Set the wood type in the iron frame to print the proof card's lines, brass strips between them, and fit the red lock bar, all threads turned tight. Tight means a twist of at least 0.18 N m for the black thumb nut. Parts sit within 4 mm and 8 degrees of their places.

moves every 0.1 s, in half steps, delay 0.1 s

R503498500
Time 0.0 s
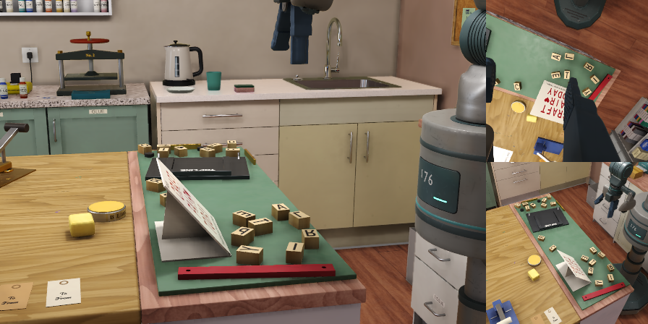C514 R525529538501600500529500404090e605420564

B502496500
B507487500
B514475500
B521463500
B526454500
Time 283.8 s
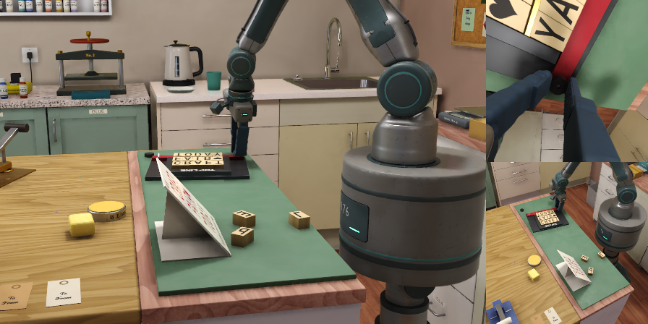C514 R495601665496598520478479595024e549460630

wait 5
R502498499500500500510
hold
hold
hold
R503496498500498500500
R501494502501490502500
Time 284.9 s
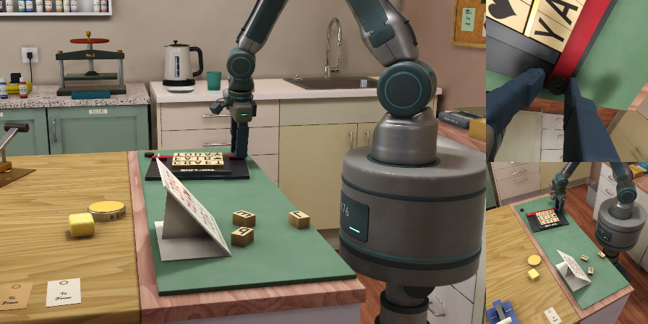C514 R495601665496598520478479595034e549460630

R498494504501474502500
R494494502500446500500
R492496496500422500500
R491498492500418500500
R494498489500422500500
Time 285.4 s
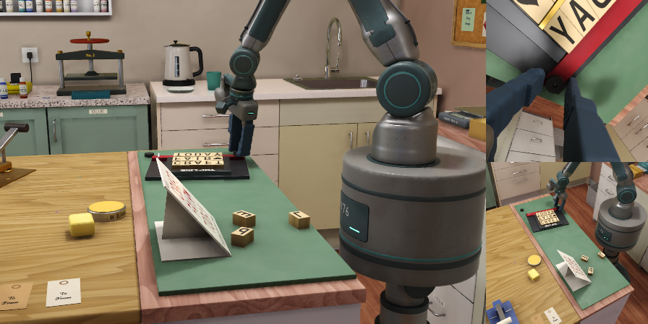C514 R493601665487598516439479576034e551459631

R494496489500424500500
R497496490501424502500
R499498488501422502500
R503500488500424500486
R503500490500442500500
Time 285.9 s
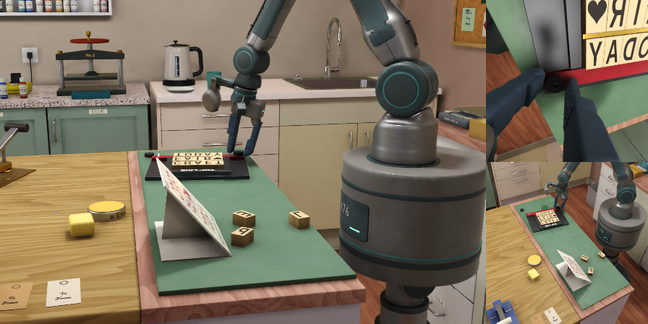C514 R492601663480598504404479519034e553459634

R504498492498462501500
R499496496500482503500
R499496498500494500500
hold
R499496498500500500490
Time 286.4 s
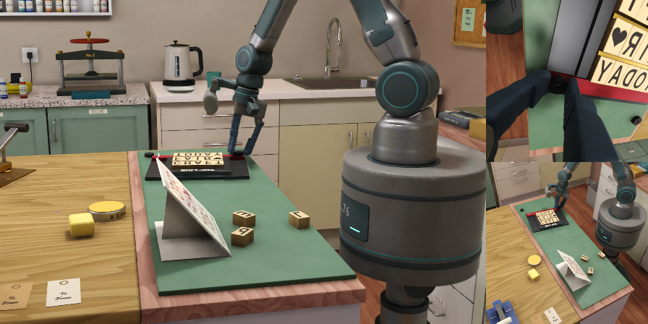C514 R493601662479598498402479495026e553459635

hold
hold
R498496501500514500500
R500496503500528500500
R500496503500534500500
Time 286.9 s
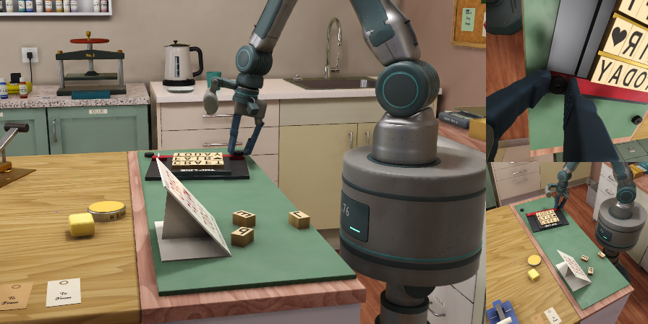C514 R493601662479598500402479502026e553459635

R500496503500534500500
R500496503500536500500
R501496504500536500500
R501496504500536500500
R501496504500538500500
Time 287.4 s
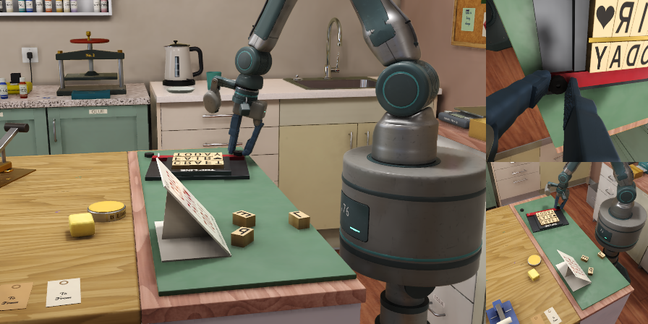C514 R493601663480598506408479532026e552459633

R501496504500538500500
R501496504500536500500
R501496502500528500500
R501496502500520500500
R501496502500516500500
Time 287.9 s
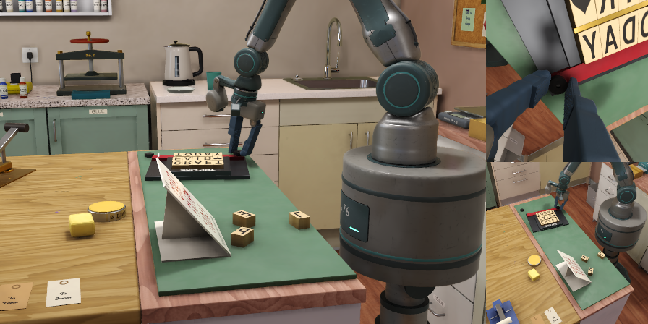C514 R493601664483598512419479555026e552459632

R502498499500496500500
hold
hold
hold
hold
R502498499500500500510
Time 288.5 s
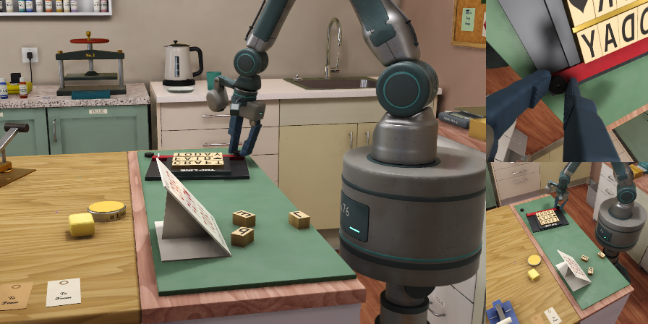C514 R493601664483598512419479555025e552459632

R502498499500500500508
hold
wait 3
R502496499
R498494501
R498490501
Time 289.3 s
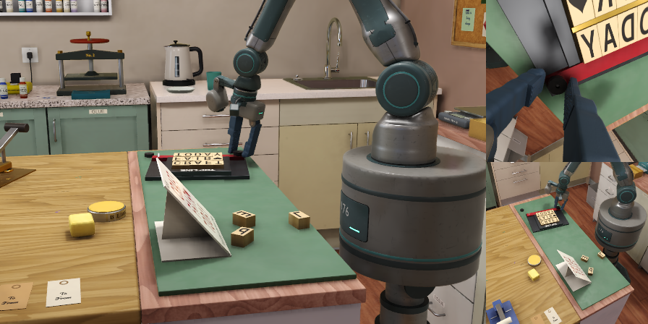C514 R493601664483598512419479555034e552459632

R500484500500498500500
R497472500500494500500
R490464503500484500500
R472472506500464500500
R453486507499440498500
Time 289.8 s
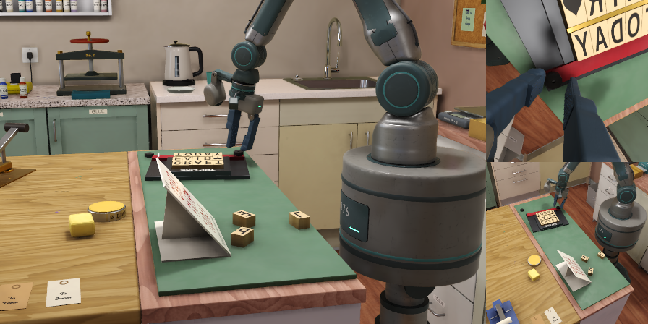C514 R491595665482598510415480548034e554458631

R433496510500418497500
R420498512500404497500
R417498512500398497500
R418496514500396497500
R417496512502394499500
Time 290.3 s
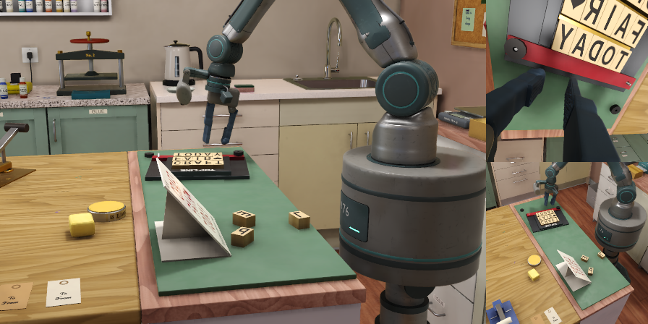C514 R471595668484599495406483471034e541467639

R415496513502394499500
R415498513503394498500
R416498515504396499500
R418504514504398502500
R422510513504402502500
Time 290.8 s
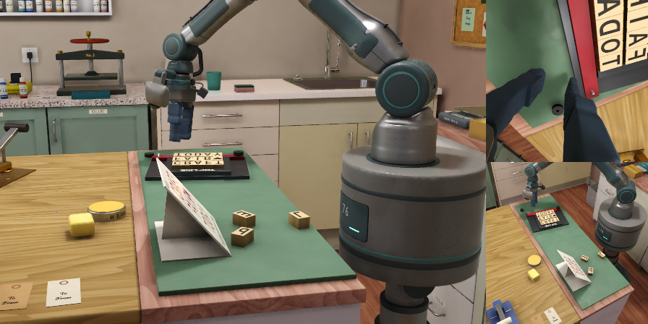C514 R447595672497599487471486405034e523486645

R436518510503418500500
R450520507503440500500
R472516503502464503500
R488508501502484503500
hold
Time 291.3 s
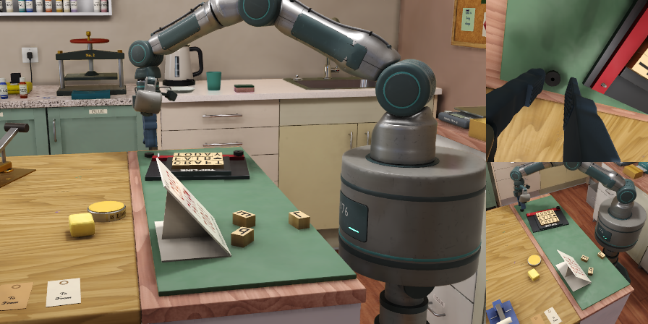C514 R434600674504599488528488405034e513501646

hold
R502496499498500501500
hold
R504496499500500500500
R504498499
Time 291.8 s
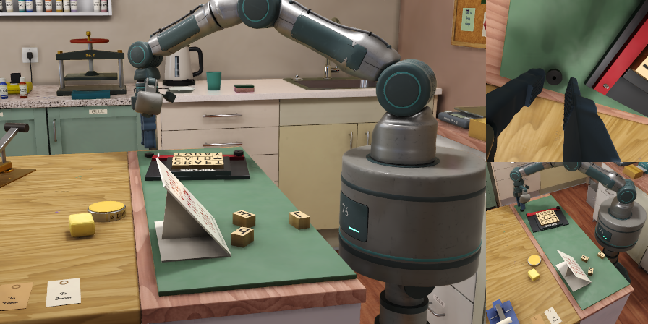C514 R433600674504599488529487405034e513502646

R503500500
R501502502
R501508502
R502514499
R502520499
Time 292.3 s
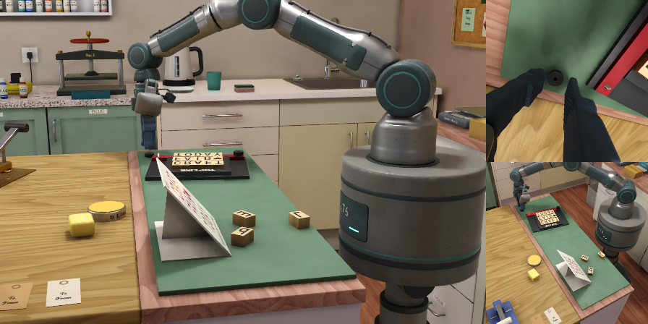C514 R433602675504599488529488405034e512503647

R503520498
R502518499
R503514500
R501508502
R502502503
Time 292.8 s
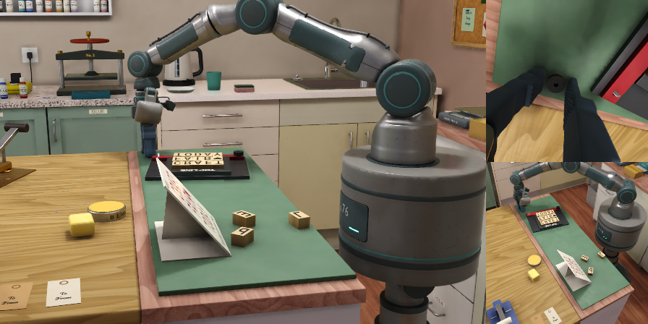C514 R433607675504599488529488405034e511506647

hold
hold
R503498498501502502488
hold
R503496498500500500500
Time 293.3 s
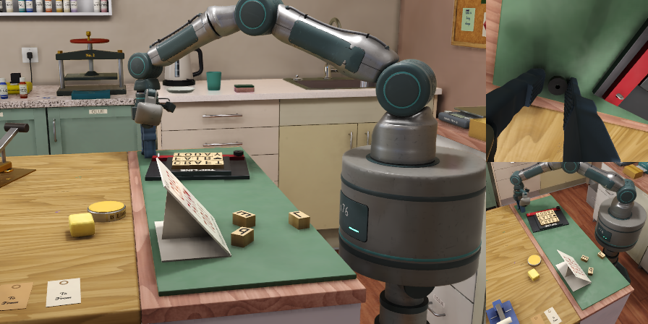C514 R433608675503599488528488405034e512506647

R502496499
hold
hold
R503496498500500500493
hold
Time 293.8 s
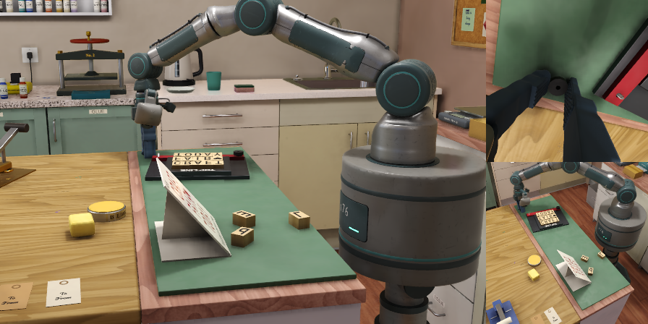C514 R433608675504599488528488405026e511506647

R503496498500500500504
R503498500
hold
hold
R503496498
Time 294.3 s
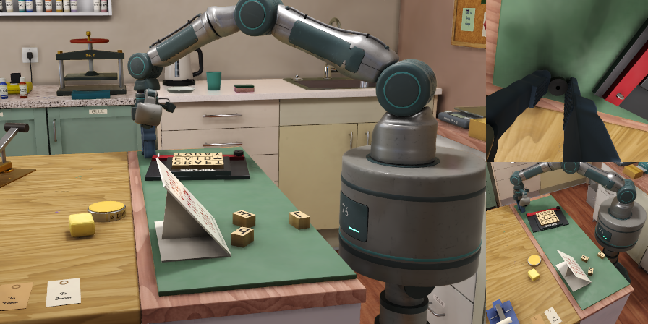C514 R433608675504599488528488405026e511507647

hold
hold
hold
R503490498
R503478498
R503458498500496500500
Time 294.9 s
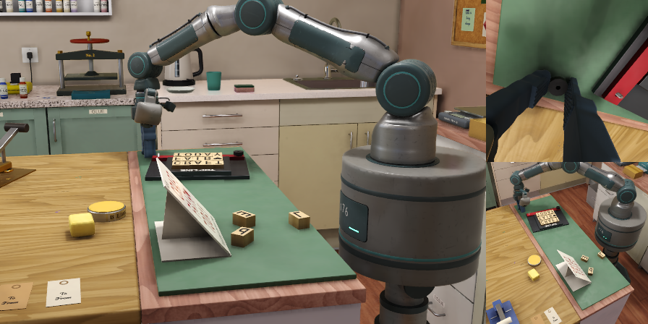C514 R433606675504599488528488405026e512505647

R505444496500490500500
R510446493500472500500
R513460488500452500500
R517478482502428499500
R522492479502410499500
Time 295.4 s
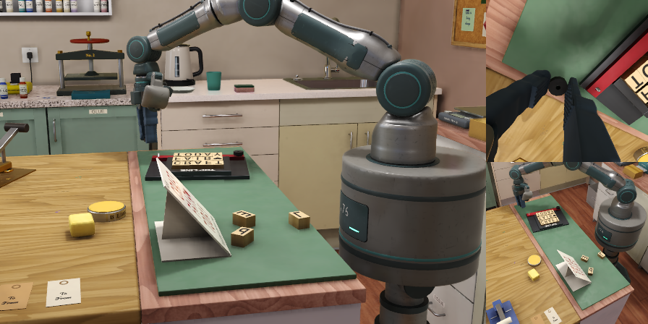C514 R435596673507599490560488421026e514500644

R524498475502400499500
R524496475500398500500
R524496475500396500500
R524496475500396500500
R523496478502396499500
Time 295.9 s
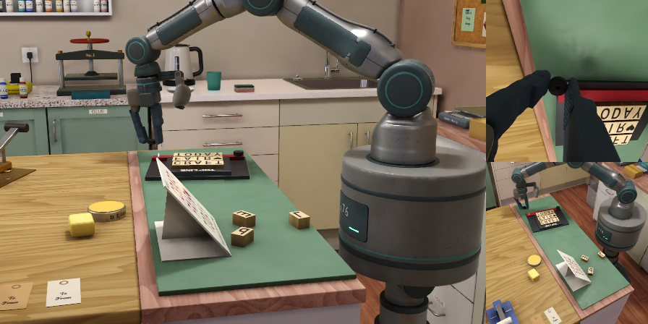C514 R441596667512599500599488502026e515493638

R523498478502398499500
R522500476500398500500
R522502476500402500500
R518504481500420500500
R515508486500440500500
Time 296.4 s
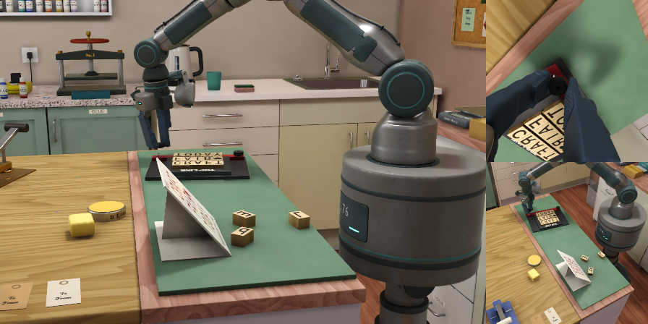C514 R446597661508599510561488578026e520484632

R511506492500462500500
R506502495500482500500
hold
hold
hold
R502498499
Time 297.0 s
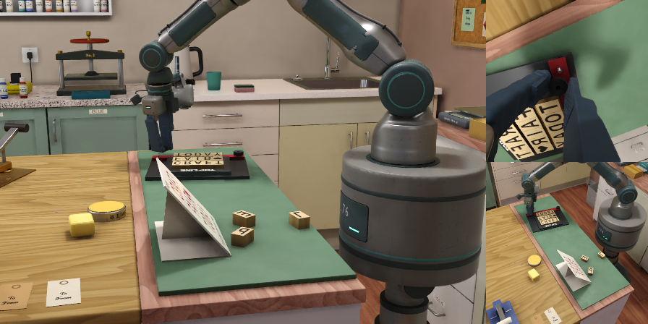C514 R447598660506599511546488588026e521483631

R496498501501500502500
R492498503
R492498503
R492498503
R492498503
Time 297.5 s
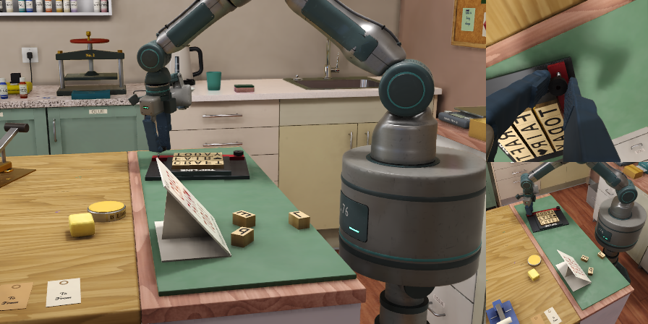C514 R444598661506599511546487588026e520484632

R495500504
R495500504
R498500501
R500502500
R502502499
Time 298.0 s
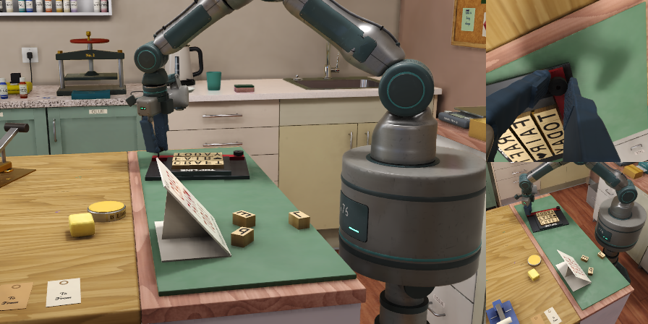C514 R443599662506599511546488588026e518486632

R502504499
R503504498
R503504498
R504502499
R503502500
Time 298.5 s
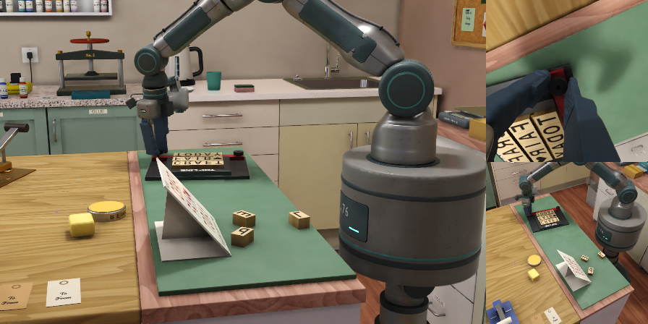C514 R443601662505599511546487588026e518487632

hold
R504500499
hold
hold
R504500499500508500500
R506500498500522500500
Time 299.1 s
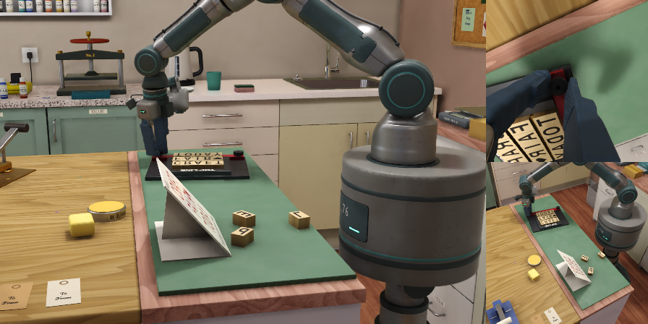C514 R443601662506599511548487587026e518487632

R509500496500552500500
R511500492498582501500
R512500489498604501500
R510500487498614501500
R508500484498620501500
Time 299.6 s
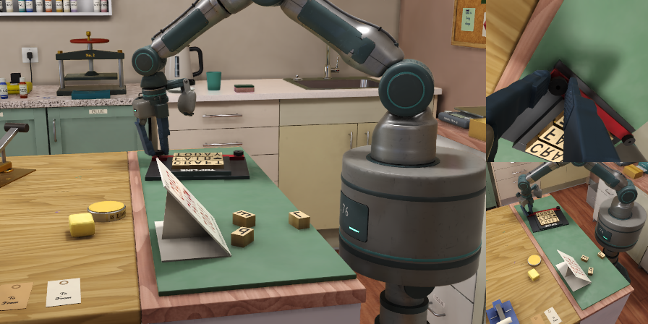C514 R445601660511599504594488531026e517489634

R505500484498622501500
R502500483498622501500
R499500486500620500500
R496500485500620500500
R493500488498622501500
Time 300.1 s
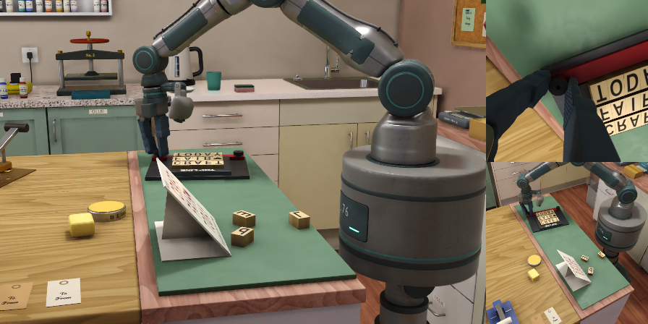C514 R444601656509599492570488430026e517489636

R490500490498622501500
R490500493498620501500
R489500496498620501500
R489500498498622501500
R490500503498622501500
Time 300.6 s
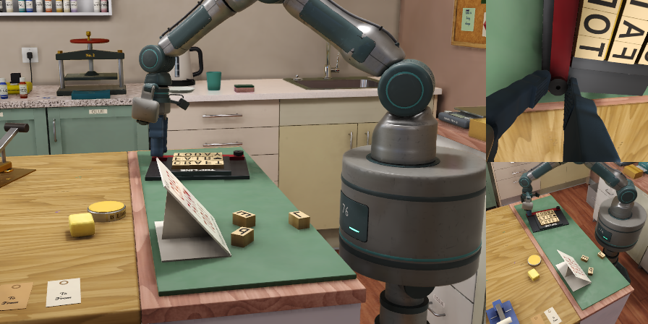C514 R440602655496599490468489406026e519486636

R491500504498622501500
R493500508498620501500
R494500509500620503500
R498500511500622503500
R501500512500622503500
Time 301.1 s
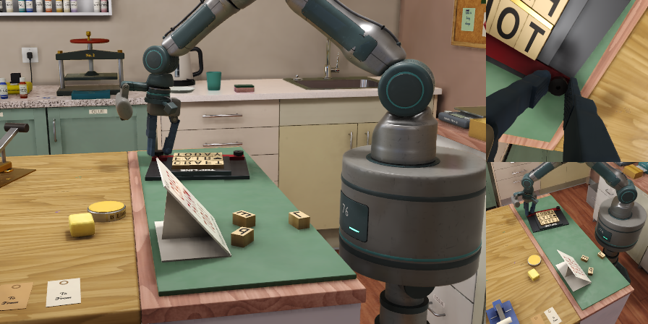C514 R438602658489599499402489487026e521484634

R504500512500620503500
R507500512500620503500
R510500510500622503500
R512500509501620502500
R515500506501610502500
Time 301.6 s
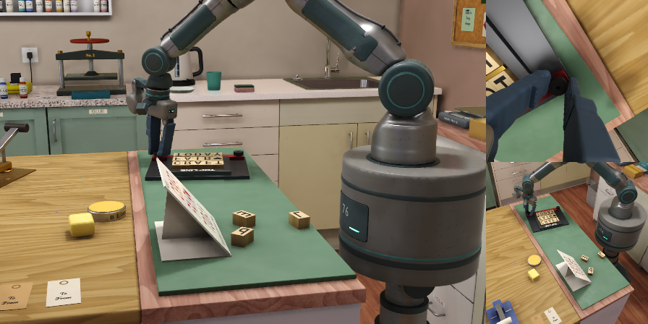C514 R439602662493599510444488582026e520484632

R514500505501596502500
R511500502500568500500
R507500500500538500510
R504500499500516500508
hold
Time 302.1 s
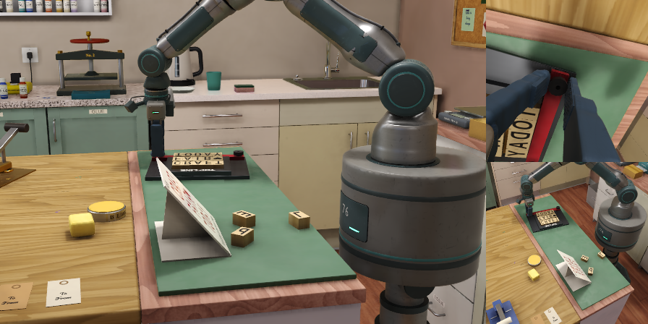C514 R441602663499599512493488599036e519486632

hold
R503496498503498500500
R503494500503488500500
R500494503503474500500
R494492502504442502500
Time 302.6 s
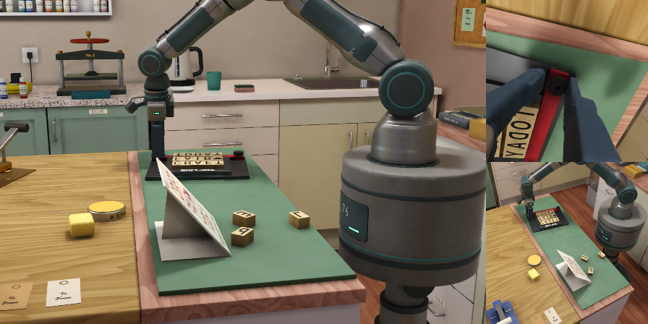C514 R441602663498599513484486598034e519485632

R489494496504410502500
R490496490504394502500
R489498488504388502500
R492496486502388503500
R495496484502390503500
